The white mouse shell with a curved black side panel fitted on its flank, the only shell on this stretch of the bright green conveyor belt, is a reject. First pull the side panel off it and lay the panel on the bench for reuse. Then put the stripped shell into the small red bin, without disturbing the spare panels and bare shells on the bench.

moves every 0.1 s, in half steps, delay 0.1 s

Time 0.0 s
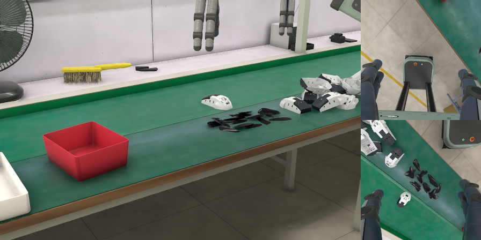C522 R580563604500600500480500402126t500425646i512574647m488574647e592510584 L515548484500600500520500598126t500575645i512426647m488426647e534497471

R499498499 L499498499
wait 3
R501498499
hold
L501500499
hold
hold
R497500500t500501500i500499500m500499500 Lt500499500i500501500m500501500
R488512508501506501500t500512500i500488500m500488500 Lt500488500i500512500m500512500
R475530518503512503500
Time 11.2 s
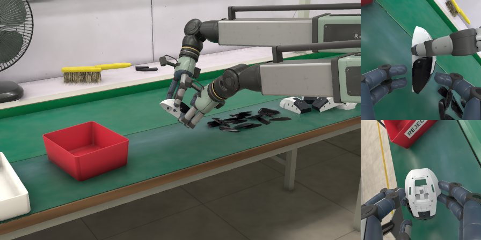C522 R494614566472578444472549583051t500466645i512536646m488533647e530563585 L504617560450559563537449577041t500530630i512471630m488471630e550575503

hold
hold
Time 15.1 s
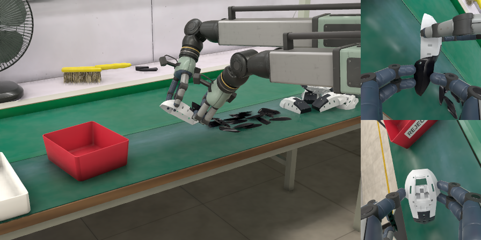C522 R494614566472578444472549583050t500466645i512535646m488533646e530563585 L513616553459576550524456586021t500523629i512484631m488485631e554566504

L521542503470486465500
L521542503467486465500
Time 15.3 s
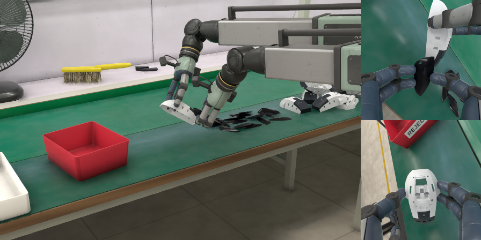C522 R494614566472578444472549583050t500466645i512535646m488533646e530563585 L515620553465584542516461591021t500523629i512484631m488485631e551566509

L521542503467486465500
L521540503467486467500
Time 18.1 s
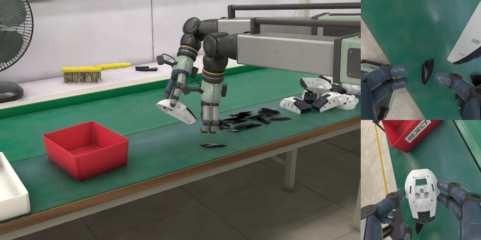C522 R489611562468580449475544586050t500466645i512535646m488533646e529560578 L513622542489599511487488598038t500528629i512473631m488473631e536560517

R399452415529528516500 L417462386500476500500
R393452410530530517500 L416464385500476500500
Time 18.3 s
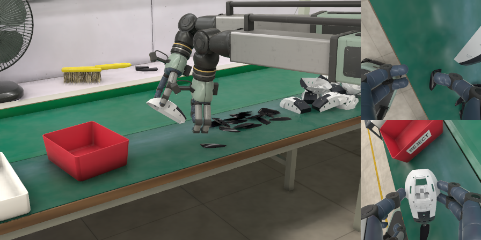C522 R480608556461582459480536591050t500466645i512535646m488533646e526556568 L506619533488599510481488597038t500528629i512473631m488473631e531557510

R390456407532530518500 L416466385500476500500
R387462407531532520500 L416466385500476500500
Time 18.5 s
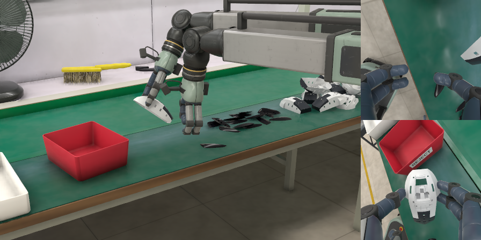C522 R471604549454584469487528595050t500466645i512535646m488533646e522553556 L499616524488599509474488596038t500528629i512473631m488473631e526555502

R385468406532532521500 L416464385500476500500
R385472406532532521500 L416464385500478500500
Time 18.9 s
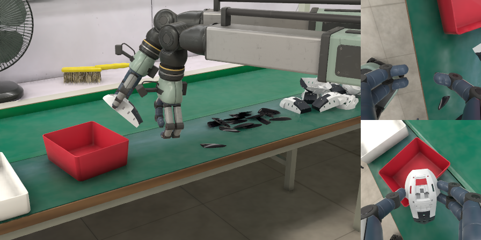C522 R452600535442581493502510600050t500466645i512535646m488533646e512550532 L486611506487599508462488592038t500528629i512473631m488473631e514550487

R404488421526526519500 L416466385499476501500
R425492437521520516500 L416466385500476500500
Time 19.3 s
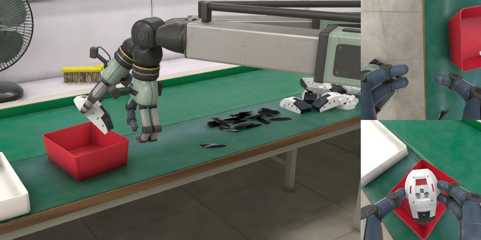C522 R439599524435576511514498599050t500466645i512535646m488533646e503552514 L472606487486599506450488586038t500528629i512473631m488473631e503546473

L440474418499484501500
R499498499501500501500 L456480438499488501500
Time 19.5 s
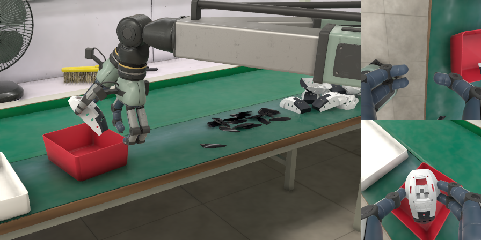C522 R438598523435575512515497599050t500466645i512535646m488533646e502552513 L466603479486599505446488583038t500528629i512473631m488473631e498544467

L474488463499492501500
hold
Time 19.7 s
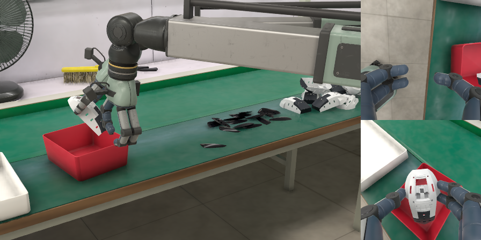C522 R437598523435575513515497599050t500466645i512535646m488533646e502552512 L463602476485599505444488582038t500528629i512473631m488473631e496543464

L495496493500498500500
hold
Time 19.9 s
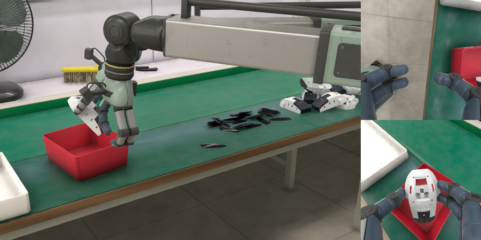C522 R437598523435575513515497599050t500466645i512535646m488533646e502552512 L463602475485599504443488581038t500528629i512473631m488473631e495543463

hold
hold
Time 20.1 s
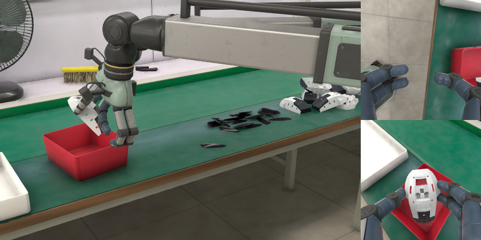C522 R437598523435575512515497599050t500466645i512535646m488533646e502552512 L463602475485599504443488581038t500528629i512473631m488473631e495543463

hold
hold
L503498503
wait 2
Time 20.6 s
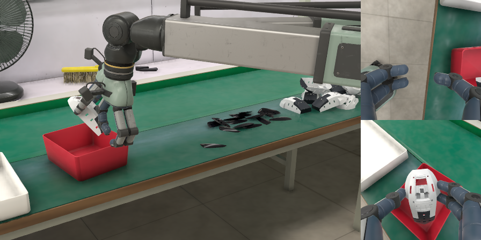C522 R437598523435575512515497599050t500466645i512535646m488533646e502552513 L463602475485599504443488581038t500528629i512473631m488473631e495543463

hold
hold
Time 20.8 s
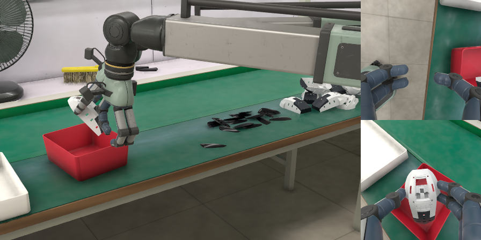C522 R437598523435575513515497599050t500466645i512535646m488533646e502552513 L463602475485599504443488581038t500528629i512473631m488473631e495543463

R501520499
R501544499
R501572499
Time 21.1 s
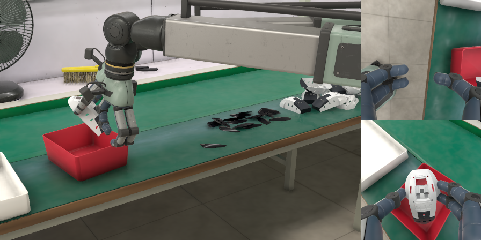C522 R438600523435575512515497599050t500466645i512535646m488533646e502554512 L463602475485599504443488581038t500528629i512473631m488473631e495543463

R500588500
R501584501
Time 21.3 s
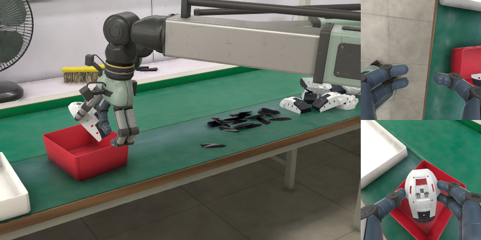C522 R437606523435575512515497599050t500466645i512535646m488533646e502560512 L463602475485599504443488581038t500528629i512473631m488473631e495543463

R503572500
R503556500
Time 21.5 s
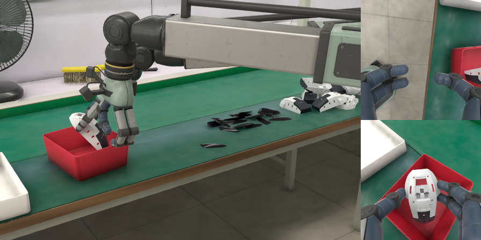C522 R437613523435575512515497599050t500466645i512535646m488533646e502566513 L463602475485599504443488581038t500528629i512473631m488473631e495543463

R501544499
R501530499
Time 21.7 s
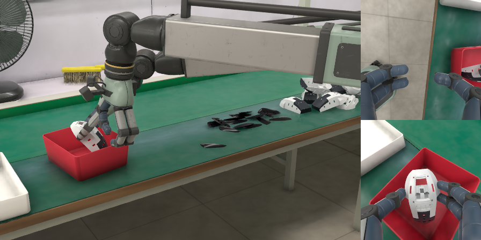C522 R438618523435575512515497599050t500466645i512535646m488533646e502569513 L463602475485599504443488581038t500528629i512473631m488473631e495543463

hold
hold
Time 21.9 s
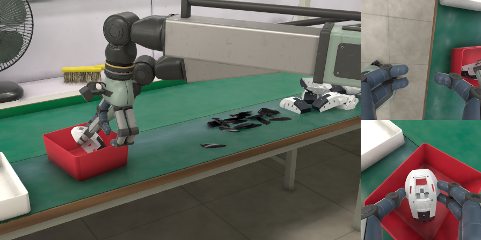C522 R438621523435575512515497599050t500466645i512535646m488533646e502571512 L463602475485599504443488581038t500528629i512473631m488473631e495543463

hold
hold
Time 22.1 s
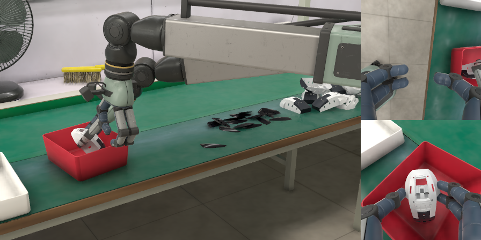C522 R438621523435575512515497599051t500466645i512535646m488533646e502571512 L463602475485599504443488581038t500528629i512473631m488473631e495543463

Rt500513497i500490498m500490498
Rt500499500i500499500m500499500
Rt500498500i500502500m500502500
Rt500496500i500504500m500504500
Rt500491500i500510500m500510500
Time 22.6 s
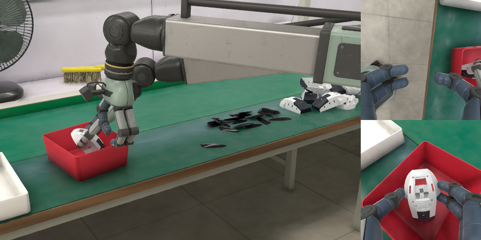C522 R438621523435575512515497599055t500463645i512537647m488535647e502571512 L463602475485599504443488581038t500528629i512473631m488473631e495543463

Rt500490500i500510500m500511500
Rt500493500i500505500m500508500
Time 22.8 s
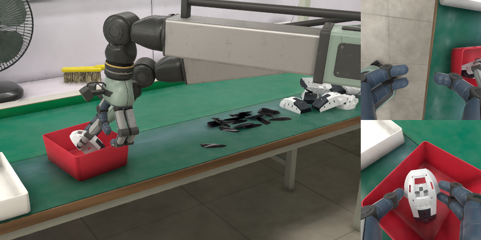C522 R438621523435575512515497599064t500459645i512541647m488539647e502571512 L463602475485599504443488581038t500528629i512473631m488473631e495543463

Rt500498500m500503500
R500484500
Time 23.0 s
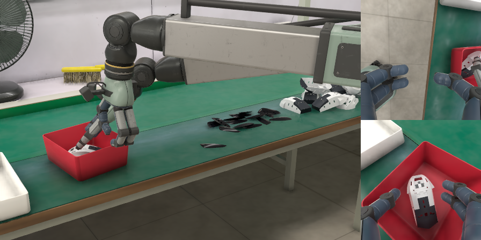C522 R438621523435575512515497599074t500454645i512545647m488545647e502571512 L463602475485599504443488581038t500528629i512473631m488473631e495543463

R500460500m500499500
R500428500
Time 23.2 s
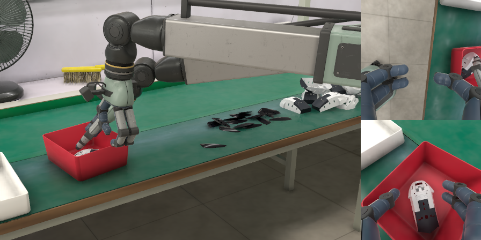C522 R438620523435575512515497599073t500454645i512545647m488545647e502570512 L463602475485599504443488581038t500528629i512473631m488473631e495543463

R501396501
R501374501
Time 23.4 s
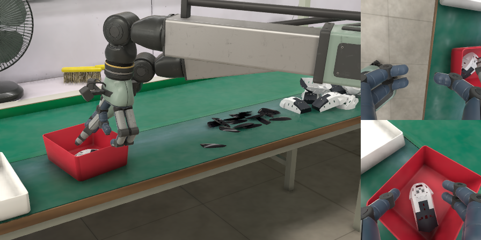C522 R437614523435575513515497599073t500455645i512545647m488544647e502564512 L463602475485599504443488581038t500528629i512473631m488473631e495543463

R501362501
R501370499
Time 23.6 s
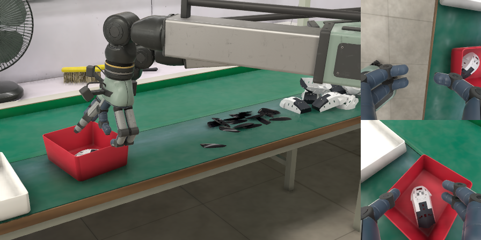C522 R438604523435575513515497599073t500455645i512545647m488544647e502554513 L463602475485599504443488581038t500528629i512473631m488473631e495543463

R501390499
R501422499
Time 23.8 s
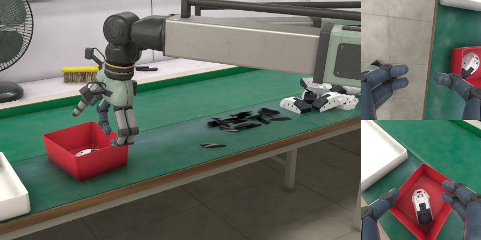C522 R438593523435575513515497599073t500455645i512545647m488544647e502546513 L463602475485599504443488581038t500528629i512473631m488473631e495543463

R500454500
hold
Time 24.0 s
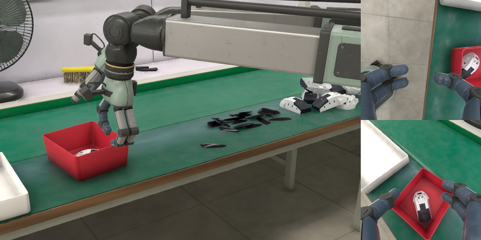C522 R438587523435575512515497599073t500455645i512545647m488544647e502542513 L463602475485599504443488581038t500528629i512473631m488473631e495543463

hold
hold
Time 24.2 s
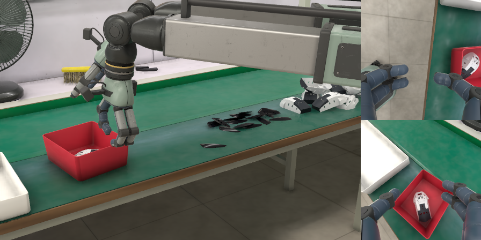C522 R438586523435575512515497599073t500455645i512545647m488544647e502541513 L463602475485599504443488581038t500528629i512473631m488473631e495543463

hold
hold
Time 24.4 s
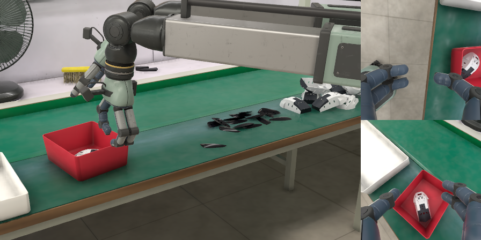C522 R438586523435575512515497599073t500455645i512545647m488544647e502541513 L463602475485599504443488581038t500528629i512473631m488473631e495543463

hold
hold
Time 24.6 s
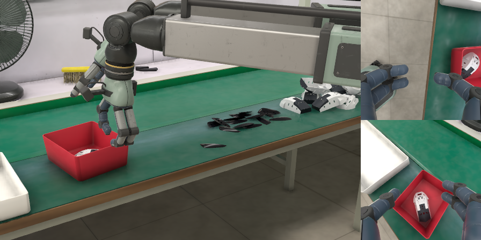C522 R438586523435575512515497599073t500455645i512545647m488544647e502541513 L463602475485599504443488581038t500528629i512473631m488473631e495543463

hold
hold
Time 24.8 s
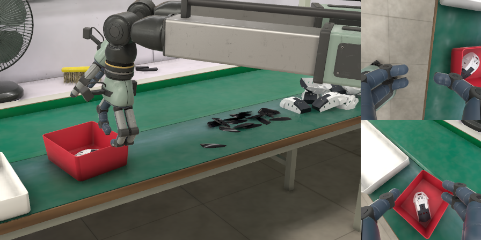C522 R438586523435575512515497599073t500455645i512545647m488544647e502541513 L463602475485599504443488581038t500528629i512473631m488473631e495543463

hold
